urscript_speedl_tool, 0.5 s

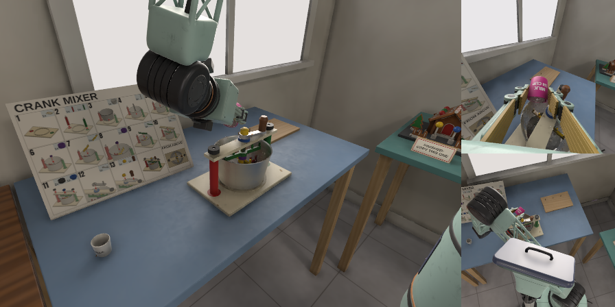R 6 277 683, 27 50 82, 95 1 -32, 51. Base. Camera 488, 2 51 86, 100 -3 0

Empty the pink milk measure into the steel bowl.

speedl(in_tool([0.001, 0.000, 0.002, 0.00, -0.04, -0.01]), a=5)
rq_move(187)
set_base([0.000, 0.000, 0.000])
